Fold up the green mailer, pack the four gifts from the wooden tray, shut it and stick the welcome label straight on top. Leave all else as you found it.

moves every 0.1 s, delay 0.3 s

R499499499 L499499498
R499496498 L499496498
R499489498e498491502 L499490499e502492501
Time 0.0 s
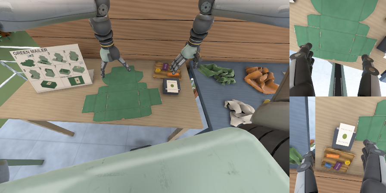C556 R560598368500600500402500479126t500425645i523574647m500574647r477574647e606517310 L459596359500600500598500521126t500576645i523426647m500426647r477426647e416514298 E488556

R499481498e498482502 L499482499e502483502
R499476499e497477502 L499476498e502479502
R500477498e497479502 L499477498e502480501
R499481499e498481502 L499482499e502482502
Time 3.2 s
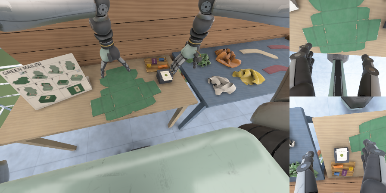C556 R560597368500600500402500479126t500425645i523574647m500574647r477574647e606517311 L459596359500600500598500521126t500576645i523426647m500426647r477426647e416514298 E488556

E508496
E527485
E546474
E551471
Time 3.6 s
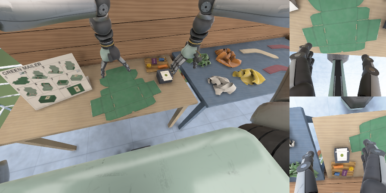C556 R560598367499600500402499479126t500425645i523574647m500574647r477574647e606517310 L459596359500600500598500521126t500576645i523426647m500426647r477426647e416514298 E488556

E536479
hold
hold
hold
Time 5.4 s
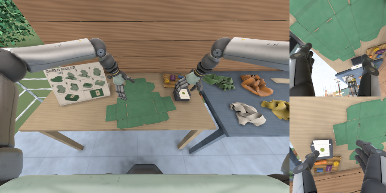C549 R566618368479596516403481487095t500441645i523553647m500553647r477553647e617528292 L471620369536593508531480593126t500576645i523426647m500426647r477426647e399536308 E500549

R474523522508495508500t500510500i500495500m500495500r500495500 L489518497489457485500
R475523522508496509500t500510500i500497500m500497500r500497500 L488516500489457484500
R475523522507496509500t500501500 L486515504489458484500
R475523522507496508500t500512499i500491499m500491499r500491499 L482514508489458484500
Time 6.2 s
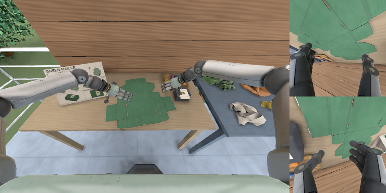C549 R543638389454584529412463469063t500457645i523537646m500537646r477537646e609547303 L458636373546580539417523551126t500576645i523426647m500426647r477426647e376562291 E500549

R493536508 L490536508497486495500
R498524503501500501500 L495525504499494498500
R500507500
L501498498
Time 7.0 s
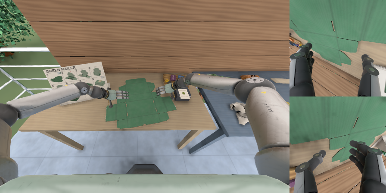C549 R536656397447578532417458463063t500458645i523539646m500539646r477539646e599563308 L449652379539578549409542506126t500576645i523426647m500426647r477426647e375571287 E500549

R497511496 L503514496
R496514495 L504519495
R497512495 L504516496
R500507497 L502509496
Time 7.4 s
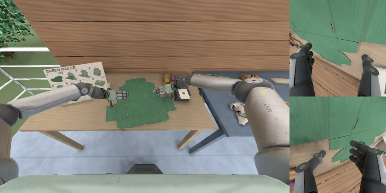C549 R536657397447578532417459463063t500458645i523539646m500539646r477539646e599563309 L449653379539578549409542506126t500576645i523426647m500426647r477426647e375571287 E500549

R500504497 L501504497
R500504497
hold
Rt500498500
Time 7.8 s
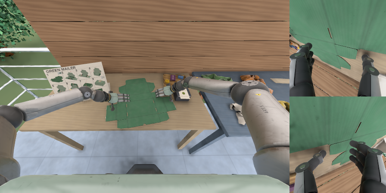C549 R534661396447578533417459463062t500459645i523539646m500539646r477539646e598566309 L450659378538578550409541506126t500576645i523426647m500426647r477426647e377575288 E500549

R498503493t500498501 L503503495
R495501485t500497501 L509501490
R495501477499501501500 L511501484499501498500t500499501
R497501471499502501500e517497491 L509500481499502498500t500498501
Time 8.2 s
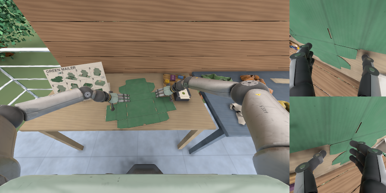C549 R534661396447578533417460462062t500460644i523539646m500539646r477539646e598566309 L450659378538578550409540506126t500576645i523426647m500426647r477426647e377575288 E500549

R501501468499503501500 L506500479499503498500
R503501467499504501500 L504501478499504499500
R504501466499504500500t500498500 L503501478499504499500t500498500
R504501465499504500500 L503501478500504499500
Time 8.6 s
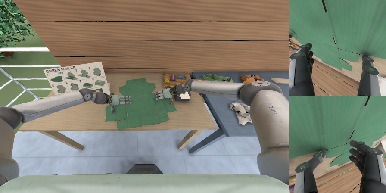C549 R532660387448578534416459464063t500458645i523539646m500539646r477539646e604565306 L454659372539578548409540508126t500576645i523426647m500426647r477426647e376575287 E500549

R503501466499505501500 L503501478500504499500
R503501466499505501500t500499500e516500486 L502501479499504499500
R504501466499504500500e515499486 L503500479499504499500t500501500
R504501466499504500500e514501486 L502501478499504499500
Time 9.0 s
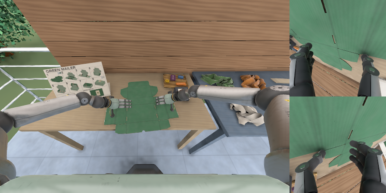C549 R534660373450578538414459469064t500458645i523539646m500539646r477539646e614564299 L455659363542578546410540514126t500574645i523426647m500426647r477426647e372574283 E500549

R504501466499504501500e514502485 L502501478499504499500
R504501466499504501500e513502485 L502501478499504499500
R503501467500504500500t500499500e512501486 L502501479499504499500
R503501469500504500500 L502501481499504499500
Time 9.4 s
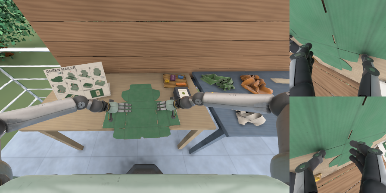C549 R535661360452578541412459475064t500458645i523539646m500539646r477539646e621564292 L456659355545578543411541520126t500575645i523426647m500426647r477426647e369574279 E500549

R503500477499503500500 L501500485499503499500
R503499488 L500499492
R501493495499501502500 L497496500499501498500
R498484497498501504500 L493492507497502495500e499493501
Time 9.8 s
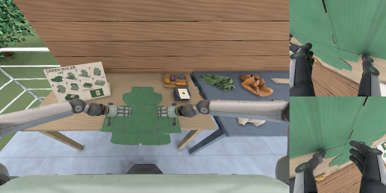C549 R536660348454578543411459480064t500458645i523539646m500539646r477539646e627564286 L457659348547578541412541524126t500576645i523426647m500426647r477426647e367573275 E500549

R493476492496501508500t500501500 L489488512494503490500e499491502
R486473482495501511500 L484486516491504484500
R477478473496503513500 L481486519490505481500
R470489468499505514500 L479485521490505480500
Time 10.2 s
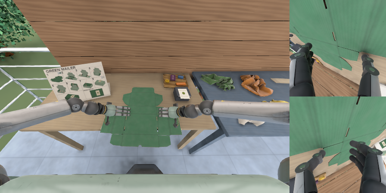C549 R536656345452577542412455483064t500457645i523539646m500539646r477539646e629563283 L455657348553577536415546526126t500575645i523426647m500426647r477426647e366571274 E500549

R467499464501506514500 L481487520489504480500
R467502463502507513500e497525496 L483489520490502479500
R466502462502507513500e493529499 L487492518492500479500
R466502461502507514500e490535499 L489495516493497478500
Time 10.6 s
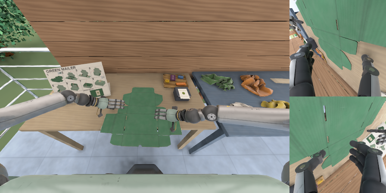C549 R525649333440568542422438489064t500458645i523540646m500540646r477540646e633564278 L447651357574563521433571522126t500575645i523426647m500426647r477426647e367570276 E500549

R466502461502507514500 L491496515494495478500
R466503461502507513500 L491498514494494478500
R467503462503507513500 L491500514494493478500
R467503462503507513500 L491502514494493478500
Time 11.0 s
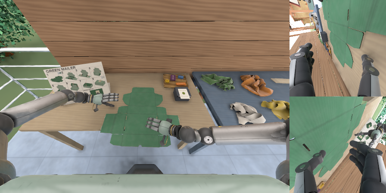C549 R510650317433555550435424496064t500458645i523540646m500540646r477540646e630576276 L441648365591539516459591511126t500575645i523426647m500426647r477426647e372576281 E500549

R476502471502506510500 L493501510496495484500
R489500485 L498501504498498492500
R498499497501501502500
L502499500
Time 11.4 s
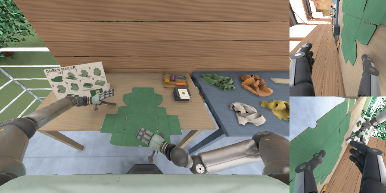C549 R497651303430542557448414499064t500458645i523540646m500540646r477540646e620599273 L438648371597513522486599500126t500575645i523426647m500426647r477426647e380589284 E500549

hold
R501499499
hold
hold
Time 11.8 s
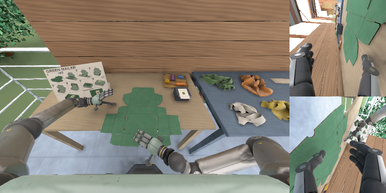C549 R494651300429538560453412500064t500458645i523540646m500540646r477540646e617605270 L437648372597507523493600498126t500575645i523426647m500426647r477426647e383592285 E500549

R500499498 L501498497
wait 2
L501498499
hold
R501501499
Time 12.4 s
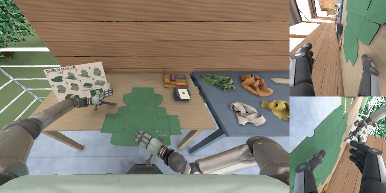C549 R494650300429538560453412499064t500458645i523540646m500540646r477540646e617605270 L437648372597507524493600498126t500575645i523426647m500426647r477426647e383592285 E500549

R503510500
R504519501e498500503
R503520500
R502516500 L504499499
R501511499 L514499499500502499500
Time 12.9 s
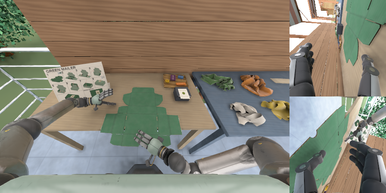C549 R495654300429538560453412500064t500458645i523540646m500540646r477540646e617605270 L437648372597507524493600498126t500575645i523426647m500426647r477426647e383592285 E500549

R500507499t500498500 L525499500500505499500
L536499501500507498500
Rt500497500 L542500501501508498500
L545500501501508498500
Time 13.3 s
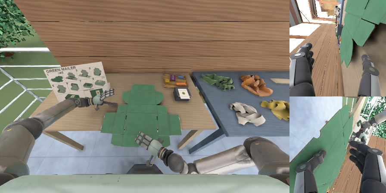C549 R495660300429537560453412499062t500460645i523540646m500540646r477540646e616607270 L441648372598506521494600498126t500575645i523426647m500426647r477426647e384592285 E500549

R501498500 L542499501500507498500
R501494500t500496500 L532500500500506499500
R500490502 L519499500
R497485505 L509498499500502500500
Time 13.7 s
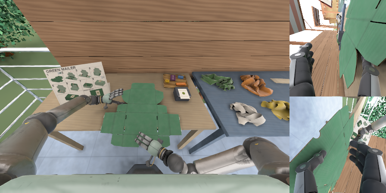C549 R495660300429538560453412499062t500460645i523540646m500540646r477540646e615607270 L459648372599503510497600500126t500575645i523426647m500426647r477426647e393594293 E500549

R495481508501499500500t500501500
R488482515503496498500e496490519
R481486523507493495500e490489528 Lt500501500
R473493528512488491500e483488533
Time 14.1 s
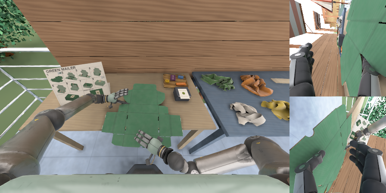C549 R494656302429538560453412499065t500457645i523540646m500540646r477540646e616606271 L466648372600502505498600500126t500575645i523426647m500426647r477426647e399594297 E500549

R468499531516484488500e478486536 L500499499
R467501531517483487500e475484537 Lt500499500
R469503529516484488500e474484535
R478508522511488491500
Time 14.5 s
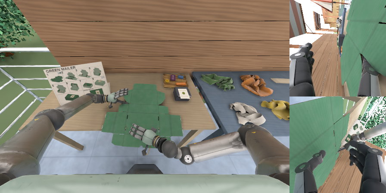C549 R485651312425537555445419481064t500458645i523540646m500540646r477540646e612601281 L466648372600502505498600499126t500577645i523426647m500426647r477426647e399594297 E500549

R486513514507493494500
R493517507503497497500
R498518503 Lt500499501
R500511501
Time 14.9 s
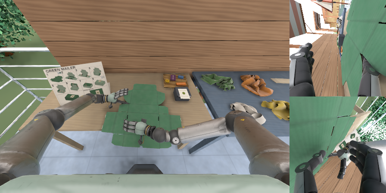C549 R473654323421539547440435454064t500458645i523540646m500540646r477540646e602596294 L466648372600502505498600499126t500576645i523426647m500426647r477426647e399594297 E500549

R500507499t500496501
Rt500493501 Lt500495502
Rt500492501
R499504498499499501500t500490501 L502496498t500494503
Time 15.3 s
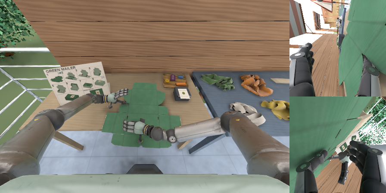C549 R471659326421539547440437451058t500464644i523540646m500540646r477540646e598598296 L466648372600502505498600500126t500579644i523426647m500426647r477426647e398594297 E500549

R499505498t500489501 L506487495501502499500t500494502
R500507498t500488501 L510478491501505499500t500494503
Rt500487501 L508474486502506500500t500493503
Rt500485501 L505474481504506500500
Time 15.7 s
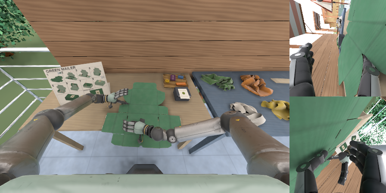C549 R471659326421539547440437451058t500464644i523540646m500540646r477540646e598598295 L466647372600503505497600500126t500578644i523426647m500426647r477426647e398594297 E500549

R499508499t500484502 L501476474507505499500t500492503
Rt500483502 L500478468509505498500t500491503
Rt500481501 L500482463512506498500t500491504
Rt500481501 L499487460516505497500t500491504
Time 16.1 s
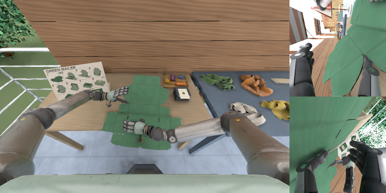C549 R471659326421539547440437451057t500465644i523540646m500540646r477540646e598598296 L468637366600503497497600506126t500578644i523426647m500426647r477426647e391589295 E500549

Rt500480501 L498494456520504497500t500491504
Rt500479501 L498501453522503497500
Rt500479500 L499509452523501497500t500491504
Rt500478500 L500514453522500497500e483496475
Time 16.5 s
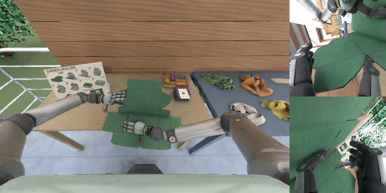C549 R471659326421539547440437451059t500463644i523540646m500540646r477540646e598598296 L467631351600503491500596527126t500577644i523426647m500426647r477426647e379585286 E500549

Rt500478500 L501519456520499497500e488498479
Rt500477500 L502521462517499497500t500489504
L503516475510499499500
L503508487
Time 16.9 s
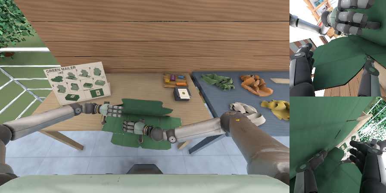C549 R471659326421539547440437451060t500462644i523540646m500540646r477540646e598598296 L466636332600503492503580560126t500578644i523426647m500426647r477426647e370582275 E500549

Rt500480499 L503499500495501500500
L503491512490503500500
Rt500481499 L503483527484504501500t500493503
L504480539479504502500t500494503r500501501
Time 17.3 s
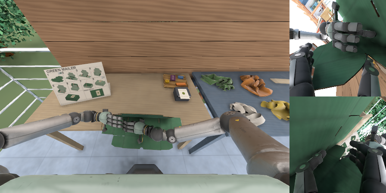C549 R471659326421539547440437450063t500459645i523540646m500540646r477540646e598598296 L466641325600502494502570572126t500574645i523426647m500426647r477425646e368583270 E500549

L505484546476502502500t500495502
L505490550475500502500t500498501r500501501
Rt500482499 L505498551475497502500t500501500r500501500
L505504548477496502500t500502499
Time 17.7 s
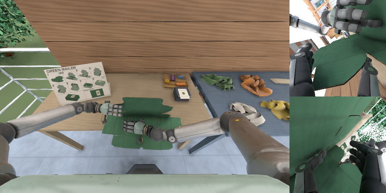C549 R471659326420538547440437450063t500459645i523540646m500540646r477540646e598598296 L467634338599502490504584554126t500570647i523426647m500426647r477426647e371583277 E500549

L503505529486497501500t500503499
L501501510495498501500t500504498r500499499
Lt500504498
Lt500504498r500499500
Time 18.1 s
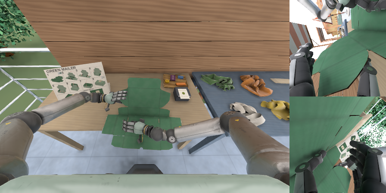C549 R471659326420538547440437450062t500459644i523540646m500540646r477540646e598598296 L469634359600501492501597523126t500571647i523426647m500426647r477427647e383587290 E500549

hold
Rt500483500
L500501501
L500501501
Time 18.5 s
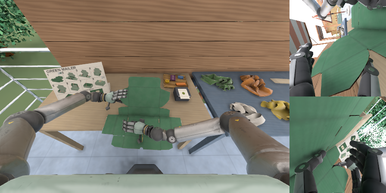C549 R471659326420538547440437450063t500459644i523540646m500540646r477540646e598598296 L469634360600502493500598521126t500575645i523426647m500426647r477426646e385587291 E500549

hold
Rt500484500
hold
hold
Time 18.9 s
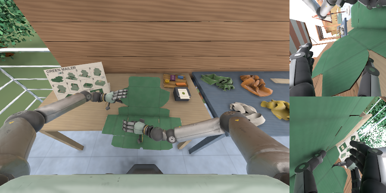C549 R471659326420538547441437450063t500459644i523540646m500540646r477540646e598598296 L468634360600502493499598521126t500576645i523426647m500426647r477426647e385587291 E500549

R502507499 L481501503t500496500i500504500m500504500r500504500
R503506499 L461502506499499500500t500493500i500507500m500507500r500507500
R505502498498501500500t500485500 L453502508498499500500t500490500i500509500m500510500r500510500
R507497496498502500500 L456503505497499501500t500494501i500510500m500510500r500510500
R512491489 L465502499497498505500t500504500i500510500m500510500r500510500
R518487481499502500500t500490500e516495493 L474503491497497511500t500498501i500501500m500501500r500500501
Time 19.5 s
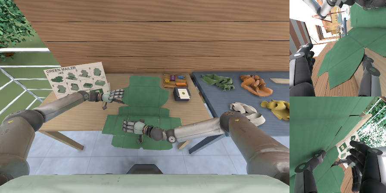C549 R471659326420538547441437450063t500459644i523540646m500540646r477540646e598598296 L460635361600502494499598520124t500572645i523430647m500430647r477430647e384586291 E500549

R521484469t500496500e520496489 L485504482496497517500t500483502i500506501m500506501r500505501
R523485461500501501500t500508500e523499483 L493505474495496523500t500497499i500502499m500502499r500501499
R524487457499502503500t500511500 L499507469495496526500t500499499i500503500m500503500r500501499
R524491455498504505500t500511500 L501508467495496527500t500500498i500501499m500501499r500501499
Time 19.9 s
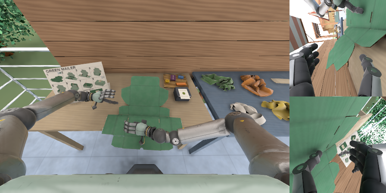C549 R475655321422539548439437452075t500447645i523540646m500540646r477540646e603596293 L444637361599510497491598516112t500570646i523441647m500441647r477440647e380580289 E500549

R522496454497507509500 L503508469495496528500t500497499i500501500r500502500e483473483
R522499454497510512500 L506509471495496528500t500495499e490476488
R521501455497511514500 L517510476496497527500t500491501i500505501m500504501r500504501
R520502457496512514500e507526448 L527511482498499527500t500479501i500511501m500511501r500510501
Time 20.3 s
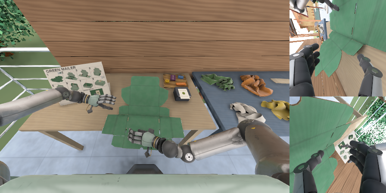C549 R485650304422538550440434456067t500455645i523540646m500540646r477540646e613599283 L442640350590544501456589507102t500563646i523443647m500443647r477442647e367568278 E500549

R516503465496510512500e505522454 L539513488501502527500t500500499i500500499m500500501r500499499
R512502475498507509500e501513470 L546513492502503527500t500504499i500496499m500496499r500498499
R507501485499504506500e498507485 L550515495502503527500m500494499r500495499
L549516496502503527500
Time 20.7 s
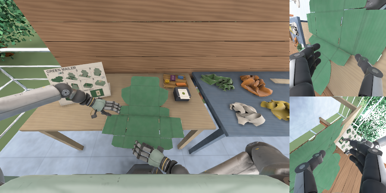C549 R494650285424526560448421469064t500458645i523540646m500540646r477540646e617610263 L448646340564576502423564500088t500553646i523448647m500448647r477446648e366561277 E500549

R501500498500501501500 L547519496499503526500e577497562
L542522497497502523500e586501553
R500500498 L535524497496501520500e581506538
L527524497496500515500e568505524
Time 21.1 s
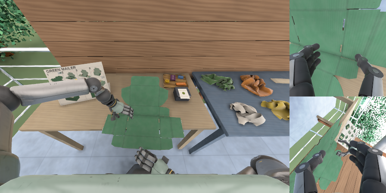C549 R497650279427521564453415474064t500458645i523540646m500540646r477540646e617613254 L468653337530595502405530505095t500557645i523445646m500445647r477444647e385559301 E500549

L515521498497500509500e546501513
L506518499499500504500e526503506
L500511499e510503502
L498511499
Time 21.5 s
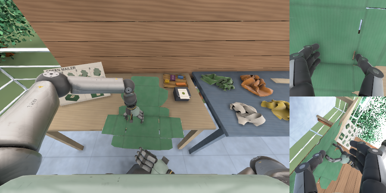C549 R497651278427521565454415475064t500458645i523540646m500540646r477540646e616614254 L482664335501600496400501506095t500557645i523444646m500444646r477444647e418561318 E500549

L498510499
Lr500499502
hold
Lm500499501
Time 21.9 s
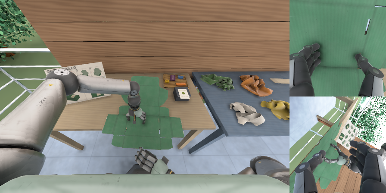C549 R497651279427521565453415475064t500458645i523540646m500540646r477540646e616614255 L485666336499600497400500506095t500557645i523444646m500444646r477445645e423560320 E500549

Lr500498502
R500500501
Lr500498502
hold
Lr500497502
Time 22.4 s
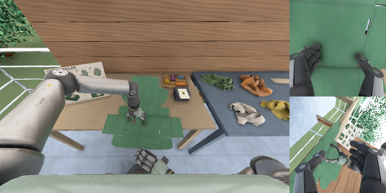C549 R497651279427521565453415475064t500458645i523540646m500540646r477540646e616614255 L485666336501600497400501507095t500557645i523444646m500444647r477445646e422560319 E500549

hold
R502507498500500501500 Lr500497502
R507524494501500504500e500504489 L499509499
R510531496502500506500e500505483 L499508499
R510525507 Lr500496502
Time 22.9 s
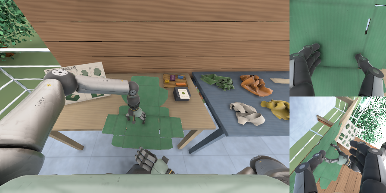C549 R497651279427520565454415475064t500458645i523540646m500540646r477540646e616614255 L485666336501600497400501507095t500557645i523444646m500444647r477445646e422560319 E500549

R507511516501500502500
R503494520500501501500 Lm500500499
R501480518
R500469515499500499500
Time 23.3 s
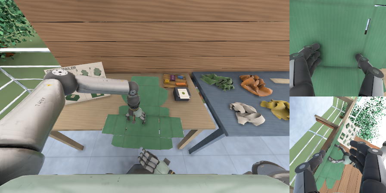C549 R501662280426515565459413473064t500458645i523540646m500540646r477540646e616615251 L485666336501600497400501507096t500557645i523444646m500443647r477445647e422560320 E500549

R501466517499500498500
R503468523498500498500t500502500e513480514 L499510497r500497500
R505473530499500498500t500503500e512478517
R506481535499500497500t500503500e511478517 Li500501501
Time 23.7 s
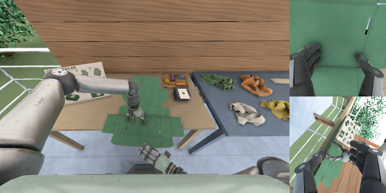C549 R502653287426516565458413475066t500456645i523540646m500540646r477540646e620611254 L485666337501600497400501506096t500557645i523444646m500444646r477444647e422560319 E500549

R508490537e509480516
R509499538500500499500 Lt500501500m500501501r500499501
R508505535t500502500 Li500503501r500500501
R506507527500500498500 Li500501500r500501501
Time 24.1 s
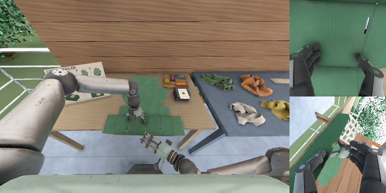C549 R504643299427521565456413478064t500458645i523540646m500540646r477540646e625602259 L485666337501600497400501505096t500557645i523442646m500443646r477442647e422560319 E500549

R504506515t500499501 Lr500502501
R504502504
R507496491501501500500t500496501 Lr500503501
R514492475500501502500t500495500
